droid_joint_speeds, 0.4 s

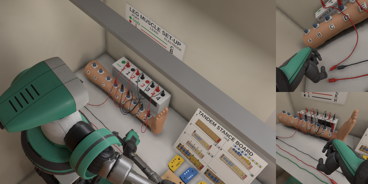R joints 57 68 -112 133 -9 -35 116, 278 -79 937, -7 50 -86, 99 14 0, 11, tips 17 28 106, 17 66 108, 6 44 74, -10 40 66, -22 39 60. L joints -36 21 17 122 18 -54 14, 306 367 884, 0 0 -100, -97 -23 0, 12, tips 17 -28 106, 18 -66 107, 7 -44 74, -10 -40 66, -21 -39 60. Torso joints 417. Base. Camera -258 -614 2420, 44 38 -81, 71 -70 6

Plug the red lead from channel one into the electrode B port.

[0.00, 0.00, 0.00, 0.00, 0.00, 0.00, 0.00, 0.88, 0.000, 0.000, 0.000, 0.000, 0.000, 0.000, 0.000, 0.000, 0.000, 0.000, 0.000, 0.000, 0.000, 0.000, 0.000, 0.03, -0.14, -0.05, -0.14, -0.20, 0.11, 0.08, 0.87, 0.000, 0.000, 0.000, 0.000, 0.000, 0.000, 0.000, 0.000, 0.000, 0.000, 0.000, 0.000, 0.000, 0.000, 0.000, 0.000, 0.000, 0.000, 0.000]
